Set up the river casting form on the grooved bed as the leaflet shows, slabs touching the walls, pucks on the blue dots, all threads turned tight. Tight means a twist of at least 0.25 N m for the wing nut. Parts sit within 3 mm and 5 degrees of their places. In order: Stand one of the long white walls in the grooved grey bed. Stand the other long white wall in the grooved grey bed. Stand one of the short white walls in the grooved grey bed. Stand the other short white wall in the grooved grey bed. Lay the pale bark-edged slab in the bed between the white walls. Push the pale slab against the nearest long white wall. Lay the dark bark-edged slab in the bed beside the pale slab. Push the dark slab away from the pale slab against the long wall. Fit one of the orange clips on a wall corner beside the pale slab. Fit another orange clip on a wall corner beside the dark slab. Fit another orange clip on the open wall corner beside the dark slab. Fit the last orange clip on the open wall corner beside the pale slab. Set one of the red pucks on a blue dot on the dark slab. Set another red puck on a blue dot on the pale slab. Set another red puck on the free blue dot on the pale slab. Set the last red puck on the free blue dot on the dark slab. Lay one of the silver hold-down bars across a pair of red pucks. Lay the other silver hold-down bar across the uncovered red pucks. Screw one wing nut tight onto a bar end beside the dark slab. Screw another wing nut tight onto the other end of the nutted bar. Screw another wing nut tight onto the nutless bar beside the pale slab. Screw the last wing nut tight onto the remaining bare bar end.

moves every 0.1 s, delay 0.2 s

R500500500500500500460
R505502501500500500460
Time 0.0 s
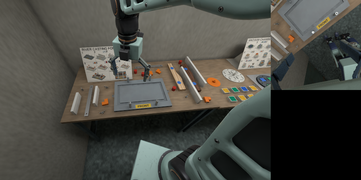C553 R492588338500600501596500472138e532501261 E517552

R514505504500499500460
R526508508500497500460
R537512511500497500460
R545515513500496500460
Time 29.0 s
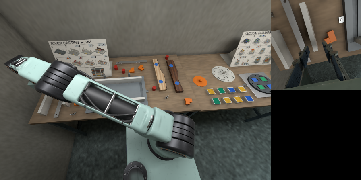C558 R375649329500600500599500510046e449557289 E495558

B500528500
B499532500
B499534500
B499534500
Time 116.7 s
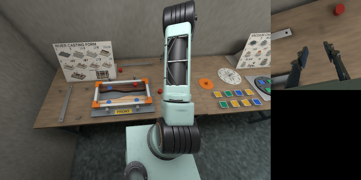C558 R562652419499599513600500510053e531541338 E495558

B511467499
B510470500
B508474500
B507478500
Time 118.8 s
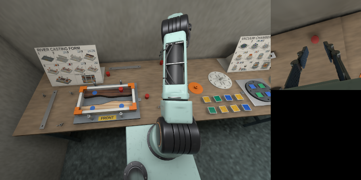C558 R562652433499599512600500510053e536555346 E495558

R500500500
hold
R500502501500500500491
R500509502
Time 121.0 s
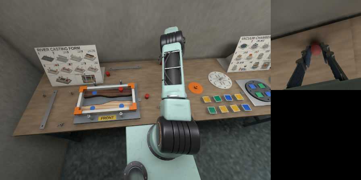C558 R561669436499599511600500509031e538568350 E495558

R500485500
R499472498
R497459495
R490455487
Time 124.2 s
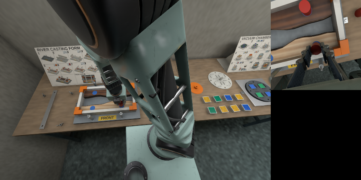C558 R474655320499599511600500509030e493507279 E495558

hold
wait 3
R499500501
hold
hold
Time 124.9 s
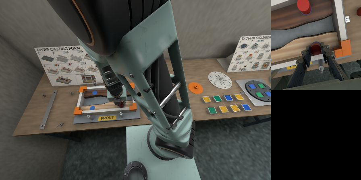C558 R474656320498599510600501509030e493507279 E495558

hold
R500502500
R500503500
R500504500
R500504500
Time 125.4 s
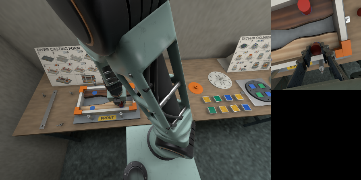C558 R474656320498599511600501509030e493507280 E495558

R500503500
hold
hold
R500501500500501500522
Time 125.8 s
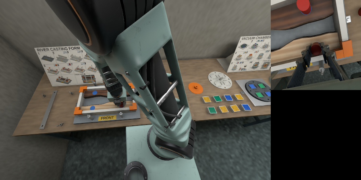C558 R474657320498599511600501509030e492508281 E495558

hold
hold
hold
hold
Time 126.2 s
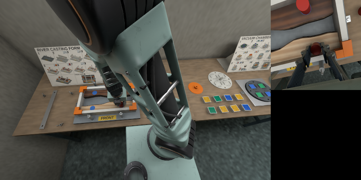C558 R474658320498599510600501509042e492508281 E495558

hold
R500496500
R500488500
R507480503
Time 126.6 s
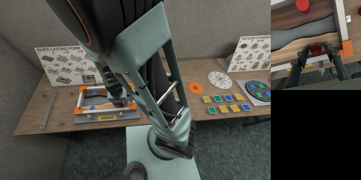C558 R474657320498599511600501509053e493508280 E495558

R518476508499500499500
R530482514498500499500
R541491520497500500500
R547498523497500500500
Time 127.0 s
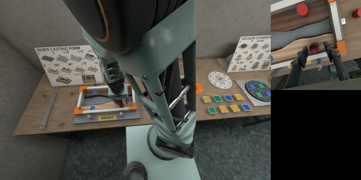C558 R477650322499599510600501509053e499504277 E495558

R549500524497500499500
R547501523497500499500
R549501524497500499500
R546502522498500499500e506505521
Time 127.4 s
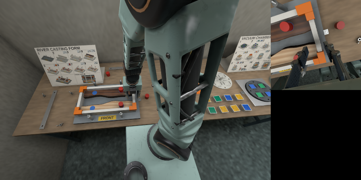C558 R499647333498600505600501509053e510503286 E495558

R541504520498500499500
R530508515
R516513508499500499500
R506513502
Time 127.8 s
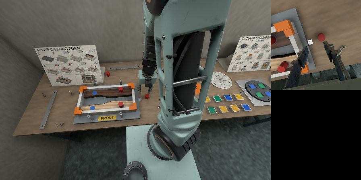C558 R517648341499600502600501509053e513505293 E495558

R501507501
hold
hold
hold
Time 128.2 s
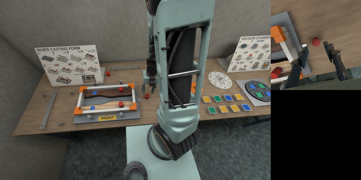C558 R521653343499600500600501509053e513507299 E495558

R500510500
R500520500500500499500
R500529500
R500532500
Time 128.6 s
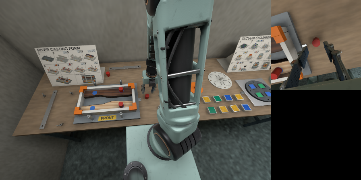C558 R521656343500600501600500509053e512509303 E495558

R501526501
R500519500
R500509500
R500502500
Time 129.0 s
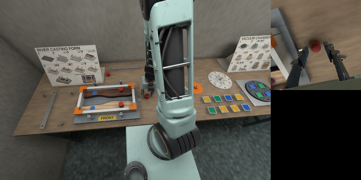C558 R521668343500600500600500509053e513516314 E495558

R500500500
hold
R500500500500500500460
R500500500500500500460
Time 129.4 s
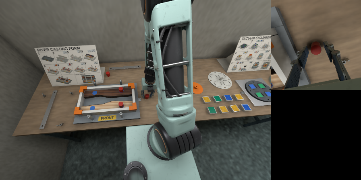C558 R521669344500600501600500509053e513517315 E495558

R500500500500500500460
R500500500500500500460
R500500500500500500468
hold
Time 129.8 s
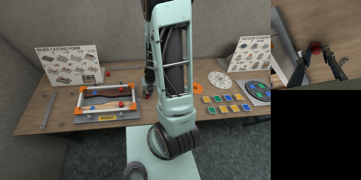C558 R521669344500600501600500509031e513517315 E495558

R500498500
R500490500
R500479500
R498464499
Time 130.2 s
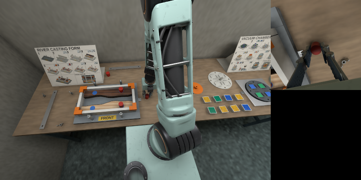C558 R521668343500600501600500509030e513515313 E495558

R494454498
R481454494
R468459491
R455474487
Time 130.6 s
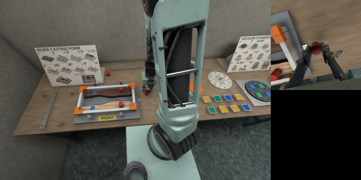C558 R519652343500600501600500509030e512508301 E495558

R446488485
R442497484
R440499484
R442500484
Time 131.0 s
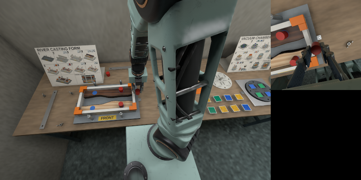C558 R499643337501600501600499509030e509503285 E495558

R443500484
R443501484e477507491
R442500484e475508490
R442500483e475509491
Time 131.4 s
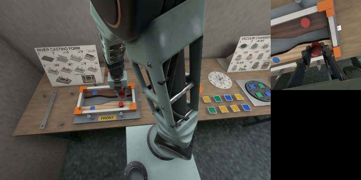C558 R470642329501600501600499509030e498505280 E495558

R442500484e475510492
R443501485e475512492
R444502485e474514493
R445508485e471517494
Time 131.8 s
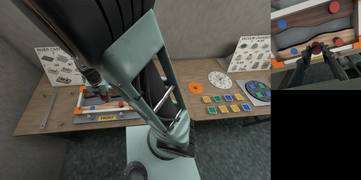C558 R445642321501600500600499509030e486510276 E495558

R452516486e470520497
R469525491e474520501
R485530496500500502500e480518505
R496526500
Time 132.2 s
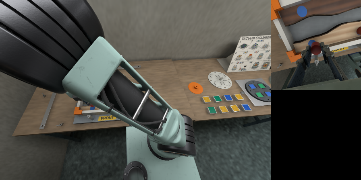C558 R426647316501600500600499509030e476517274 E495558

R500518501
R500509501
hold
hold
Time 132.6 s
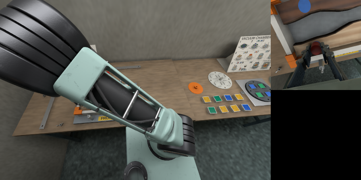C558 R424657315499600500600501509030e469523276 E495558

R501502500500500500515
hold
hold
hold
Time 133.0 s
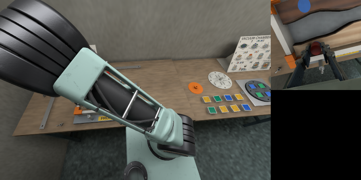C558 R424657315500600500600500509039e469523276 E495558

R500494501
R500484501
R501472504500498500500
R503460510501495500500
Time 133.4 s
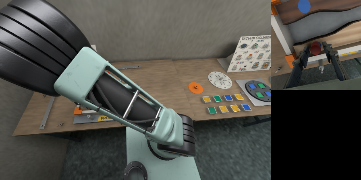C558 R424654315499600500600501509046e471521275 E495558

R508461524501489500500
R513470541502481500500
R516484553503474499500
R514494557503471500500
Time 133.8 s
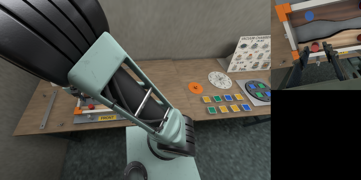C558 R427639326499600502597501526046e479515278 E495558

R513499559504468501500
R511500561504465502500
R509500560504463502500e509510536
R508501559504462503500e511512537
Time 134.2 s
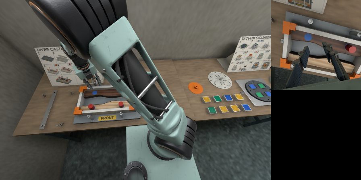C558 R433637351495600507574499567046e483517293 E495558

R506500559504461504500
R507499561503460505500
R506502560502459505500
R506508559502460505500
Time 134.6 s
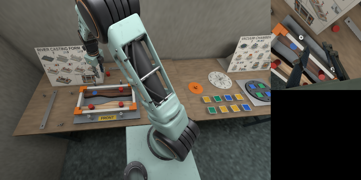C558 R435637374488599507532497595046e487522306 E495558

R504517548502468505500
R503529532501478503500
R501532515501488502500
R500526505
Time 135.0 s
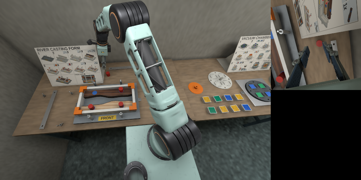C558 R438644398480598499478496597046e495541330 E495558

R500515500
hold
R499502499
hold
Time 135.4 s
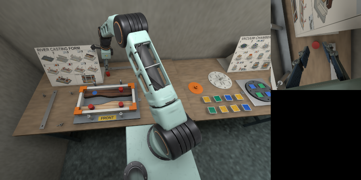C558 R438652400479598499474495596046e495546333 E495558

R500500500
R503502501498500503500
R509506502496500508500
R514509504494500512500
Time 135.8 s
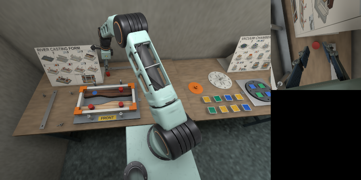C558 R438652400478598499474495596046e495545333 E495558

R514509504494499513500
R509506503496499510500
R503503501498500505500
hold
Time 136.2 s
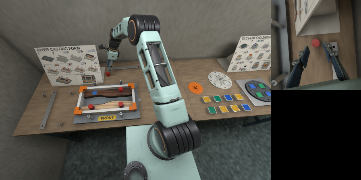C558 R444656401462592490474499596046e508550340 E495558

R500500499
hold
hold
hold
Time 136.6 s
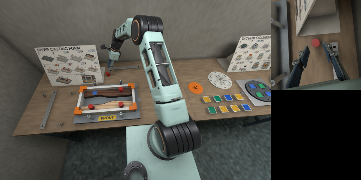C558 R444656401461591490474499597046e509550341 E495558

R496508499
R493516498
R492519498
R493516499
R494515499e491509501
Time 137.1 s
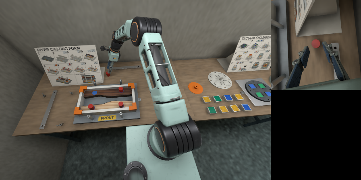C558 R442660400461591490474500597046e507553342 E495558

R494514498e492509502
R494514498
R495512499
R497508499
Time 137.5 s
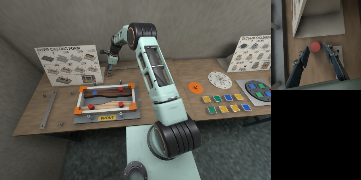C558 R439667400461591490474500597046e504557343 E495558

hold
hold
hold
R500499501500500500460
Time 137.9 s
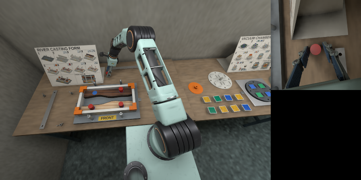C558 R438670400461591490474499597046e504559343 E495558

R500497501500500500460
R500491500500500500460
R501484500500500500463
R508487500
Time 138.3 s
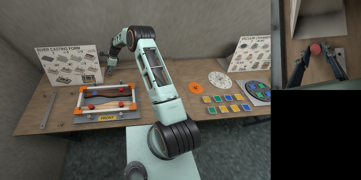C558 R438668400461591490474499597031e504558342 E495558

R515495501
R514507501
R506513501
R501513500
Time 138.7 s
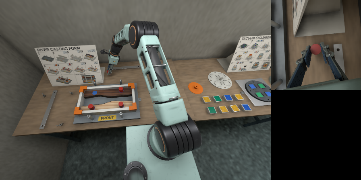C558 R443666400460591490474499597030e507555343 E495558

R500508500
hold
R501502500
hold
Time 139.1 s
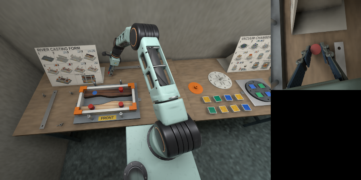C558 R443669400460591490474499597030e507557343 E495558

hold
R501502500499500500518
hold
hold
hold
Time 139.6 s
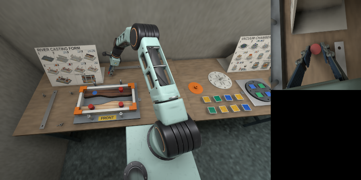C558 R443669400460591490474500597038e507557343 E495558

R501496500
R505489502
R509480503
R510475503
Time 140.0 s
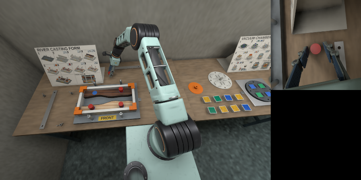C558 R444668400460591489474500597049e507557343 E495558

R510476502
R509480502
R506486502
hold
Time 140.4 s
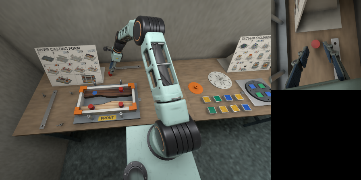C558 R448658401460591490474500597049e510551342 E495558

hold
hold
hold
R499499495501493498505
R498499489502485496500
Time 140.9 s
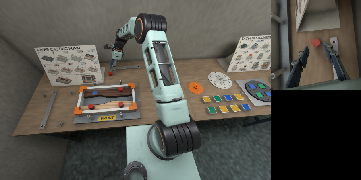C558 R449656402460591489474500597049e512549341 E495558

R496498484504476493500
R496497483506468491500
R495496485508462491500
R494497489509459492500e475501492
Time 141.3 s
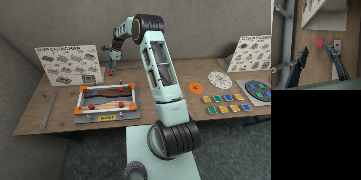C558 R448655398468594485455499589054e508549340 E495558

R493497496510458493500
R492496503511459494500
R493496511511463496500
R493497515511466498500
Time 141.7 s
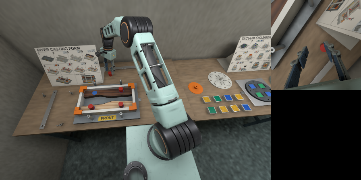C558 R445654393492599487409497541054e497549336 E495558

R494498514508474500500
R496499511505483500500
R499500506503491500500
R499500502
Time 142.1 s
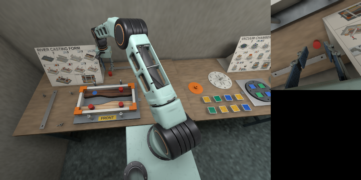C558 R443652399498600499400498496054e495550336 E495558

hold
R500500500
hold
hold
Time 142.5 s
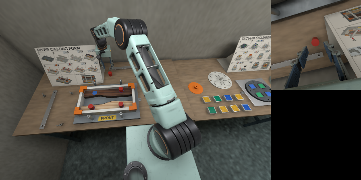C558 R442652400498600501400498491054e495550336 E495558

R500510500500500499490
R500521499
R500529499500500499500
R500532500500500499500
R500528500
